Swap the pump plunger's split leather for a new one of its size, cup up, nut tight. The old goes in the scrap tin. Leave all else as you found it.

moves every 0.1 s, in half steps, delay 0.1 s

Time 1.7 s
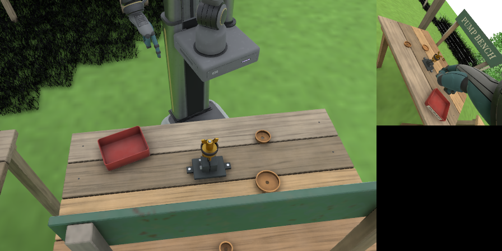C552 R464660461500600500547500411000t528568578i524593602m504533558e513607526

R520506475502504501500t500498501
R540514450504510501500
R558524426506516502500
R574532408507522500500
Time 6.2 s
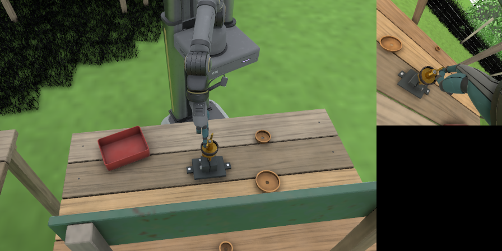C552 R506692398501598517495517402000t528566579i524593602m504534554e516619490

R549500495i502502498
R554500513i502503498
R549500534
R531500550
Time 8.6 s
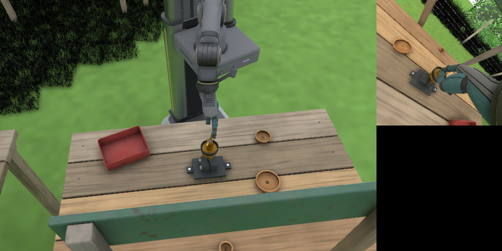C552 R512691407501599517495517402000t528566579i524595601m504534554e519614498

R450500463i499497501
R472500446i498498501
R493500439
R523500445i498502500
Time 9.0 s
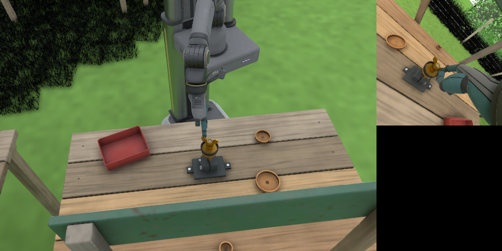C552 R504691403501598517496517402000t528566579i525589603m504534554e516617494

R544500458
R557500481i499503499
R561498503i501504498
R553498529i502504498
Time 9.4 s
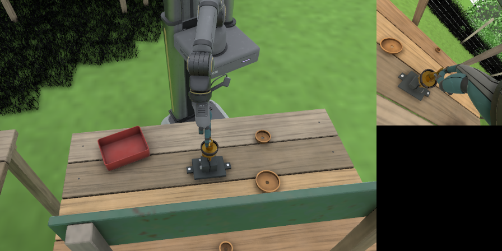C552 R509691396501598518495518402000t528566579i522589604m504534554e518620489

R540498547
R513498558i502501499
R489498558i502499500
R463500547i502499501
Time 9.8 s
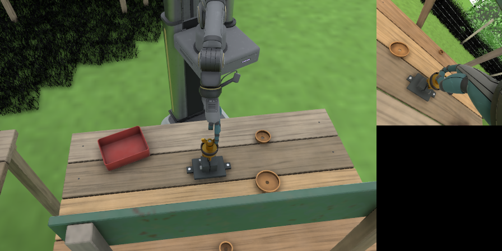C552 R515691402501599517495517402000t528566579i523595600m504534554e520617494

R446500528i502499501
R440500502
R443500477i499496502
R459500457i498494502
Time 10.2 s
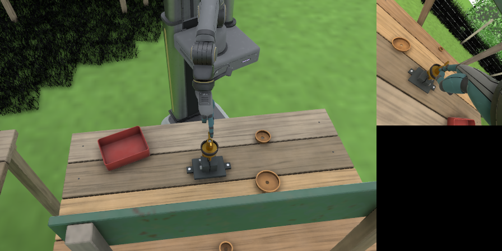C552 R509690407501599517496517402000t528566579i528597600m504534554e518614498

R477500442i497495502
R505500440i497498501
R530500446i497500500
R550500467i497502499
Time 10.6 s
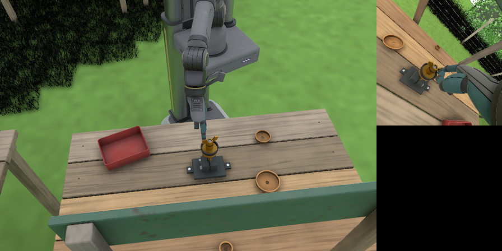C552 R504690400501598517496517402000t528566579i526588603m504534554e516618492

R561500486i498503499
R559498514
R550498537i501505499
R528498554i501504499
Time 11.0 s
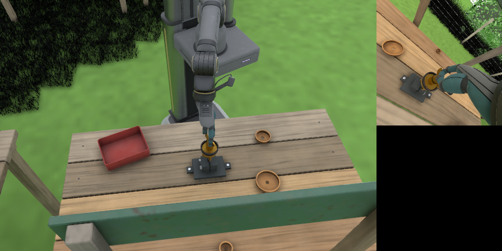C552 R512691397501598517495517402000t528566579i521589603m504534554e519620490

R506500562i502502499
R477500555i502501500
R457500541i502499500
R443498516i502497501
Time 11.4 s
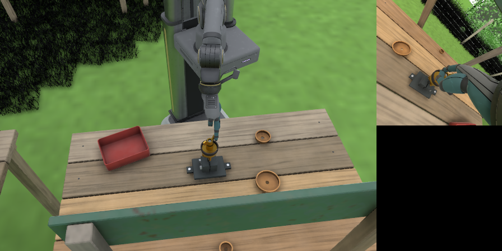C552 R514690405501599517495517402000t528566579i523597600m504534554e520615497

R439500494i500494502
R448500469
R465500449i498496502
R491500440i498498501
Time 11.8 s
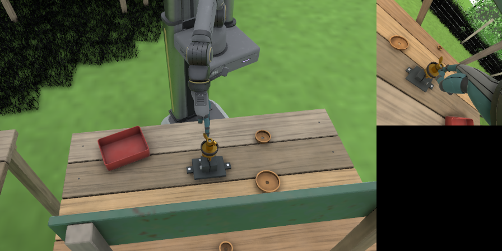C552 R506690406501599517496517402000t528566579i526592602m504534554e517615497

R517500441i498501500
R541500455
R554498474i499502499
R554498496i500502499
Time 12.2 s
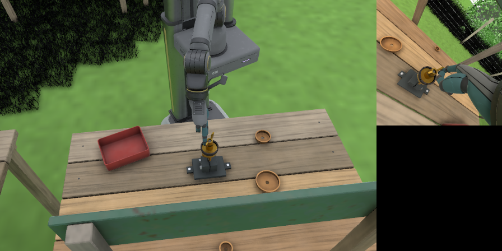C552 R506690397501598518495518402000t528566579i524591603m504534554e517620490

R544498511
R531500519
R519498518
R509496511
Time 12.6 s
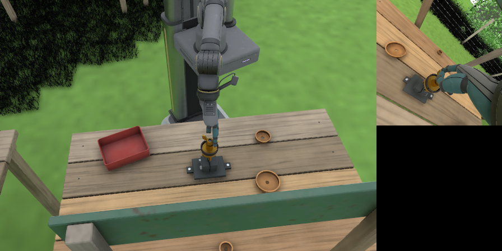C552 R514690397501598517495517402000t528566579i524592602m504534554e520619490

R503490502
R498478496
R496468492
R493460493
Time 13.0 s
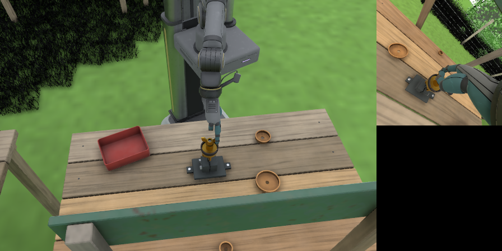C552 R515689399501598517495517402000t528566579i524592602m504534554e521618492

R495460494
R498468496
hold
hold
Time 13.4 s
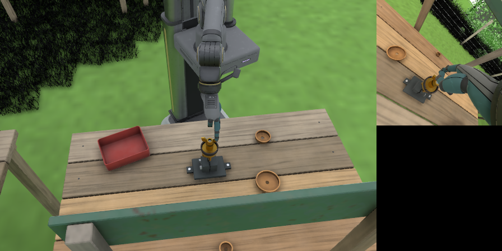C552 R514683398501599517495517402000t528566579i524592602m504534554e520618492

hold
hold
hold
Rt499495505m500499502
Rt497477520i498499502m500498516
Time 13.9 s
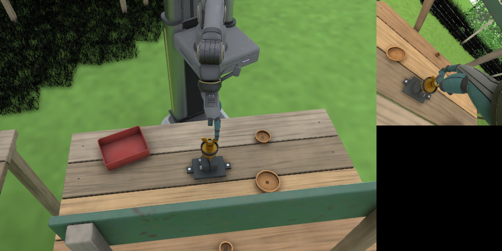C552 R514682398501598517495517402000t528566580i524592602m504534554e520618492

Rt493453527i497497503m500519543
Rt488434520i496496503m501546548
Rt489448509m501556535
Rt490463498i499499500
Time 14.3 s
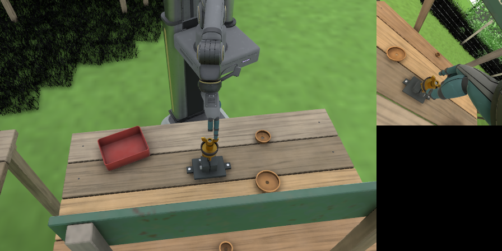C552 R514682398501598517495517402044t520516607i521590604m505557601e520618492

Rt495482496m501522501
Ri500501500m500508499
hold
hold
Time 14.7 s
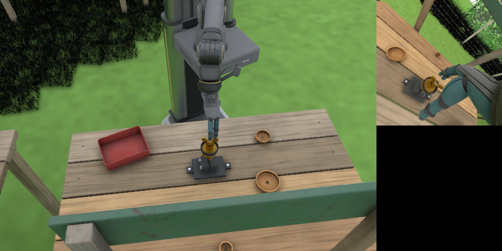C552 R514682398501598517495517402080t513491604i520590604m505589606e520618492

R497496491497500501500t500507501i500493501m500497500
R494492481492500502500t500513501i500488501m500491500
R490494466484500501500t500515501i500487501m500488500
R486500456477498501500t499512500i500488500m500488500
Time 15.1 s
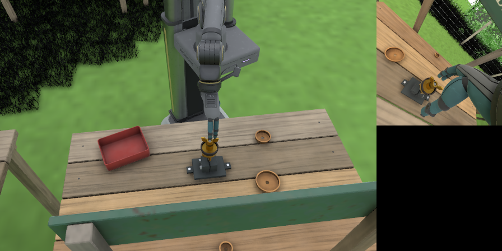C552 R514682396501599515495515401071t513499605i520581605m505584605e520618492

R488514458474498502500t499511500i500488500m500488500
R490524466477498501500t500513500i500489500m500488500
R495530479484500501500t500507500i500489500m500488500
R496530488490500500500t500505500i500495500m500489500
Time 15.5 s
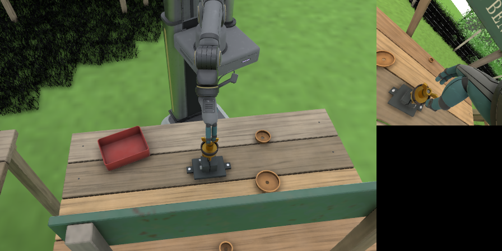C552 R512684390500600503496503400043t513513605i520567605m505570605e519619490

R499530494t500503500i500495500m500495500
R499528497t500503500m500496500
R500526500t500501500i500498500m500499500
R500524500t500505499i500496499m500496499
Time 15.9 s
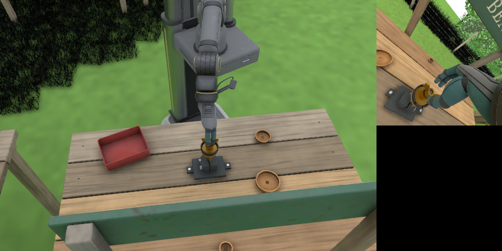C552 R512688388500600500496500400032t513516605i520561605m505562605e519620490

R500522500t500501500i500499500m500499500
R500520500t500501500i500501500
R500514500i500502500
R500508500i500501500
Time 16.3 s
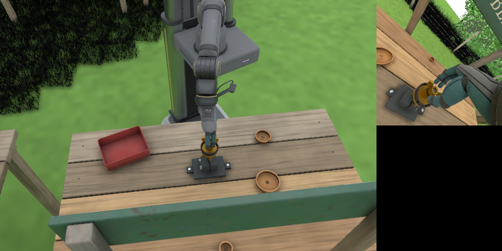C552 R512692388500600500496500400029t513518604i520560605m505560605e519620489

hold
Rt500503500i500498500m500497500
Rt500505500i500495500m500495500
Rt500505500m500495500
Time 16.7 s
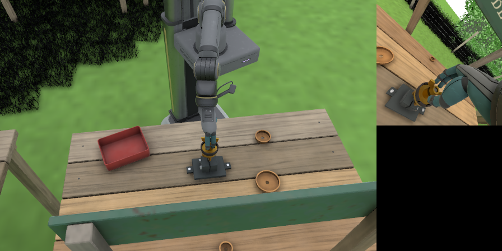C552 R512692388500600500496500400028t513519605i520560605m505559605e519620488

Rt500505500i500495500m500495500
Rt500504500i500495500m500495500
Rt500504500i500495500m500495500
Rt500504500i500495500m500495500
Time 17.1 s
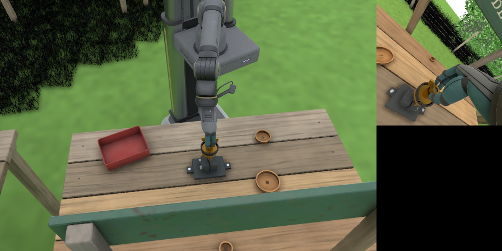C552 R512692388500600500496500400016t513525605i520554605m505553605e519620488

Rt500500499i500495500m500499500
Rt500503499i500499500m500498499
Rt500508498i499498499m500496498
Rt501512497i499496498m500494497
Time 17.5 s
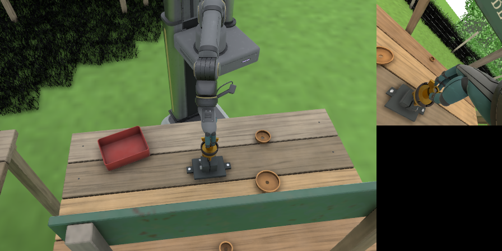C552 R512692388500600500496500400014t513525604i520551606m505551606e519620488

Rt501509498i499497499m500495498
R500500500500498500500t501509498i499496499
R500494500500486500500
R500486500500474500500
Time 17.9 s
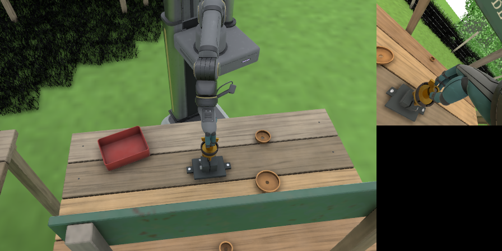C552 R512692389500600500496500400012t513526604i520552605m505551605e519620488

R500478500500462500500
R500474500500460500500t501509497i499495498
R498480499500468500500m500494498
Rt501510497
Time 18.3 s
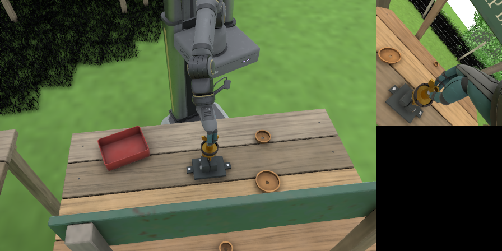C552 R512689389500600500515500401012t513527604i520551605m505551606e515620489

R501494498
hold
Rt501511497
R500498500m499494497
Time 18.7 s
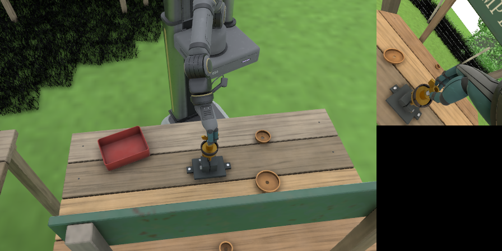C552 R512689388500600500520500402012t513526604i520551605m506551606e513621488

R492494502i499494498
R478482507500504500500
R454480514500508500500t501512496
R421490526500516500500
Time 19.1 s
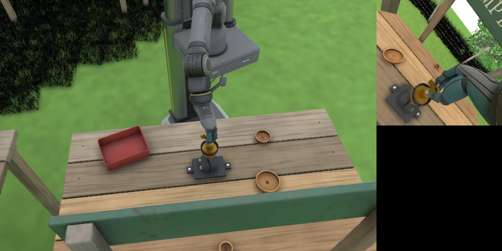C552 R510687389500600500520500402012t513527604i520551605m505550605e512621489

R398516534500522500500
R387544536500526500500
R394572534500530500500
R406598530500532500500
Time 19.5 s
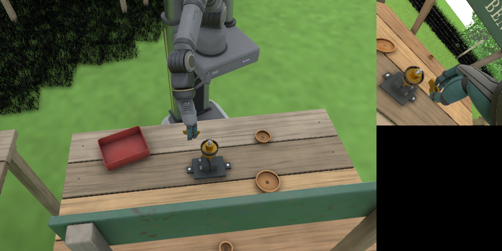C552 R496690393500600500509500400011t513527604i520551605m505550605e509619492

R425618524500534500500
R442630521500534500500
R458632515500532500500
R473628511502528501500
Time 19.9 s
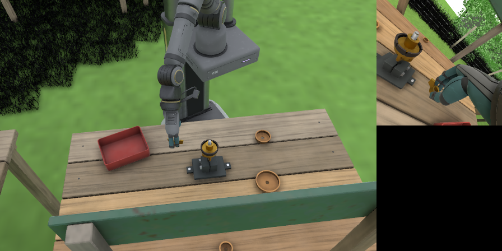C552 R484708397500600500491500400011t513527604i520551605m505550605e505622489

R484612506501522503500
R493594503500514500500
R496572502499508502500
R499554502
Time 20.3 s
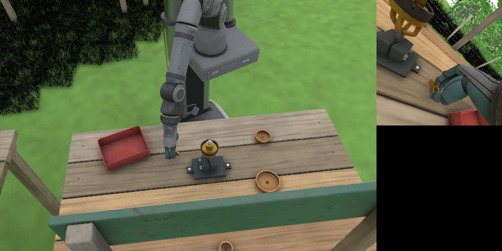C552 R481725398500600500479500402011t513527604i520551605m505550605e503628483

R500536500500502500500t500506499i500497499m500497499
Rt500499500i500499500m500499500
Ri500501500m500501500
Rt500499500i500502500m500502500
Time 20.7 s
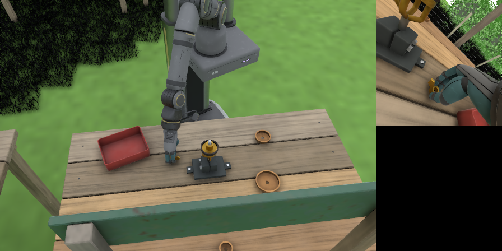C552 R481731398500600500478500402013t513525605i520552605m505551606e501632480

Rt500499500i500503500m500503500
Rt500498500i500503500m500503500
Rt500495500i500505500m500507500
hold
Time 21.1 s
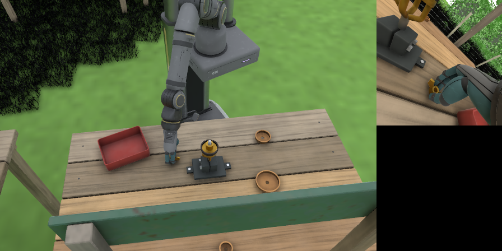C552 R481731398500600500478500402018t513524605i520555605m505554606e501632480

hold
Ri500502500
hold
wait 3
R500482500t500496500i500504500m500504500
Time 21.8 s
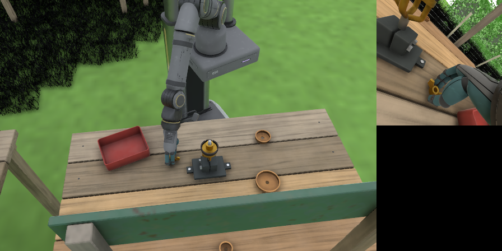C552 R481731398500600500478500402027t513520605i520559605m505559606e501632480

R503462499
R503432499500498500500t500496500
R507408497500496500500
R515388496500494500500
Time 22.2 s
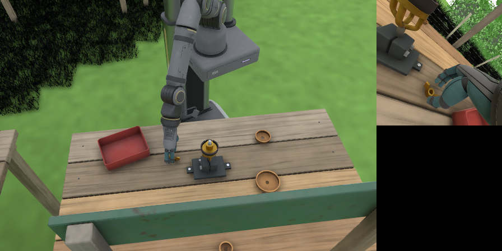C552 R481725398500600500478500402034t513516605i520563605m505563606e503630481

R526374491500492500500
R541372487500488500500
R556374483500486500500
R571384479500486500500
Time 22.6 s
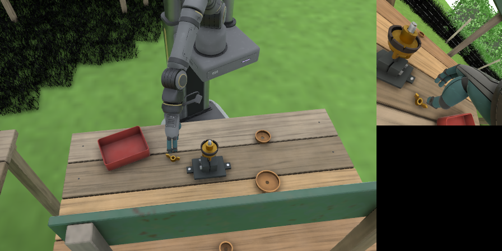C552 R485706397500600500483500401035t513516605i520563605m505563606e508622487

R585394472500486500500
R598412468500486500500
R604432465500488500500
R600464467500490500500
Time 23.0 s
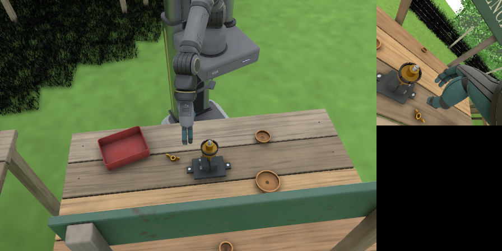C552 R498690393500600500491500400035t513516605i520563605m505563606e515619491

R585492472500492500500
R560520481
R535536488
R516544494
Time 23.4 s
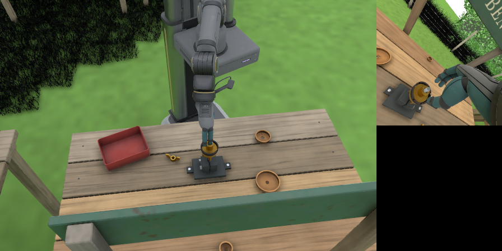C552 R511689389500600500495500400035t513516605i520563605m505563606e520619490

R507544497
R503542499
R500534500
R500524500
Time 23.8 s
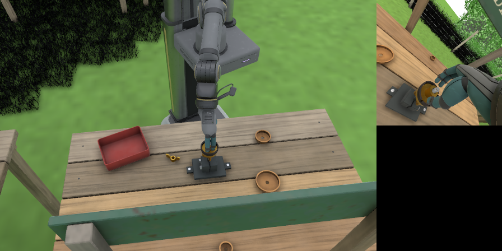C552 R512695388500600500495500400035t513516605i520563605m505563606e520621488

hold
hold
Rt500504500i500497500m500497500
Rt500506500i500495500m500494500
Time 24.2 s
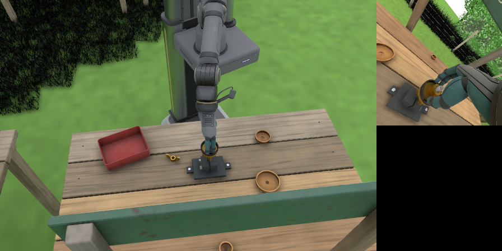C552 R512698389500600500495500400035t513516605i520563605m505563606e520622487

Rt500506500
Rt500505500i500495500m500494500
Rt500505500i500495500m500494500
Rt500504500i500495500m500494500
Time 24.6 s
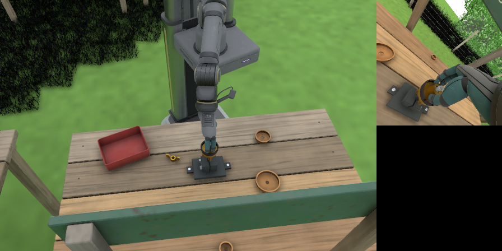C552 R512698389500600500495500400022t513522605i520557605m505557606e520622487

Rt500504500i500495500m500499500
Rt500501500i500499500m500498499
Rt500506498i499498499m500496498
Rt501511496i499496498m500493497
R500498500t501510497m500494498
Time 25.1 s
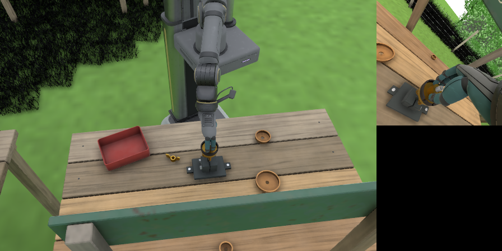C552 R512698389500600500495500400019t513523605i520555606m505555606e520622487

R500490500
R500478500
R500466500
R500460500
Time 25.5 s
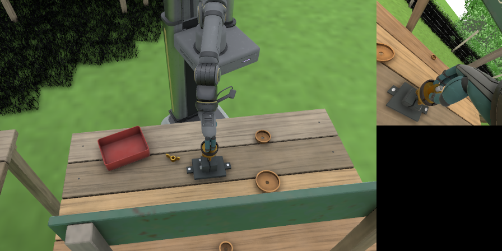C552 R512697389500600500495500400017t513524604i520554605m505554606e520621487

R500456500
R500454500t500511497i499495499m500494498
R500454500t500512497i499494499m500493498
R500460500t500513496m500492497
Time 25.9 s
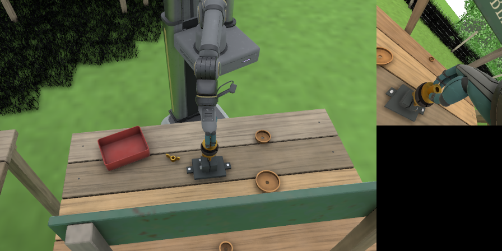C552 R512691389500600500495500400017t513524604i520554605m505554606e520620489

R500470500
hold
Ri499494498
hold
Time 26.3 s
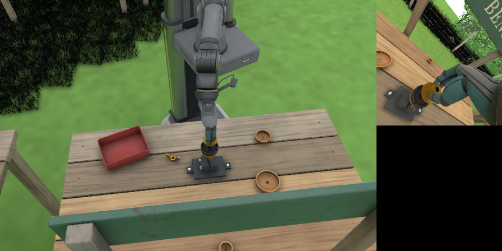C552 R512686389500600500495500400016t513525604i520554605m505554606e520619490

hold
R512488504500498500500
R530480509
R563482522500494500500
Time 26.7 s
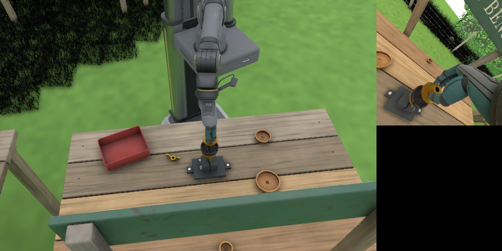C552 R512685389500600500495500400016t513525604i520554605m505554606e520619490

R592500532500492500500
R609528536500490500500
R610560538500488500500
R599588532500488500500
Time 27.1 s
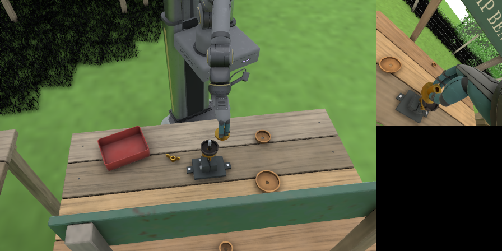C552 R524684393500600500499500400016t513525604i520554605m505554606e524617495

R583608528500486500500
R564624523501486498500
R549632517501486498500
R533630513501488498500
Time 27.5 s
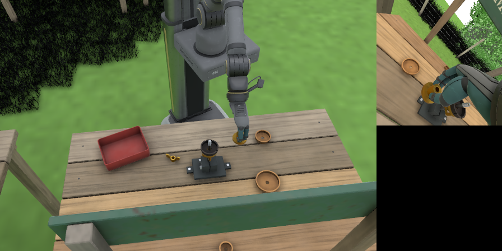C552 R538699398500600500506500400016t513525604i520554605m505554606e528618494

R521622508500490500500
R511602505
R506582502500494500500
R502560501
